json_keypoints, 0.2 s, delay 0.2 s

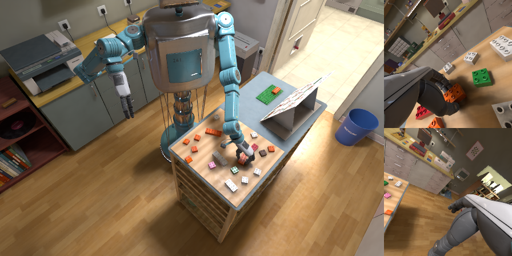R 476 -318 442, 0 0 -100, 100 0 0, 96, tips 15 -12 123, 21 106 124, 4 106 125. L 630 189 25, 0 0 -100, -71 -71 0, 31, tips 15 -22 125, 24 -67 126, 6 -69 125. Base. Camera 1140 -232 1099, -59 15 -80, 26 96 -1
{"right": {"points": [476.0, -318.2, 561.8, 417.8, -317.9, 441.9, 533.8, -318.0, 441.7], "thumb": [15.0, -11.9, 123.1], "index": [21.2, 105.6, 124.3], "middle": [4.0, 106.2, 125.3]}, "left": {"points": [630.9, 188.8, 144.8, 612.5, 170.7, 24.9, 648.4, 206.8, 24.7], "thumb": [15.1, -22.4, 124.6], "index": [24.2, -67.5, 125.7], "middle": [6.4, -69.1, 125.4]}, "base": [0.0, 0.0, 0.000]}

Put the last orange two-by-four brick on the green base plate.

{"right": {"points": [476.1, -318.3, 561.8, 417.9, -318.0, 441.9, 533.9, -318.1, 441.7]}, "left": {"points": [630.9, 189.3, 145.6, 618.5, 177.3, 25.7, 642.3, 201.1, 25.5], "thumb": [15.4, -29.1, 123.4], "index": [23.4, -62.4, 124.6], "middle": [6.4, -65.5, 124.3]}, "base": [0.0, -0.1, 0.000]}
